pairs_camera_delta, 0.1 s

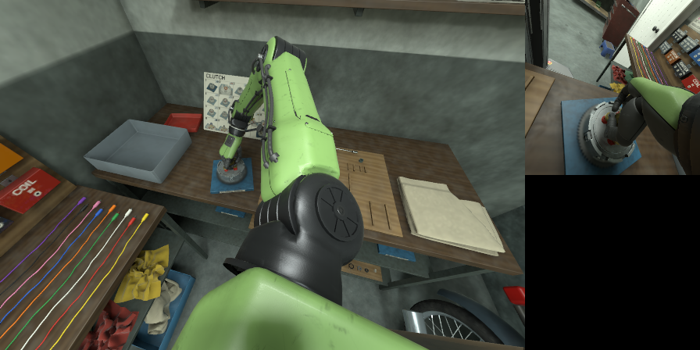R -121 -43 752, 1 59 81, -58 66 -48, 5, tips 18 33 106, 19 62 108, 6 44 72, -10 40 64. Base. Head -66 52. Camera 663, 0 -61 -79

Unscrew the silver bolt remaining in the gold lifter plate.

position x=-1 y=-2 z=-2 rotation rx=-0.5 ry=+0.5 rz=-1.0 grip=+4 thumb thumb_x=+0 thumb_y=-4 thumb_z=+1 index index_x=-1 index_y=+3 index_z=+0 middle middle_x=+0 middle_y=+0 middle_z=+2 ring ring_x=+0 ring_y=+0 ring_z=+2
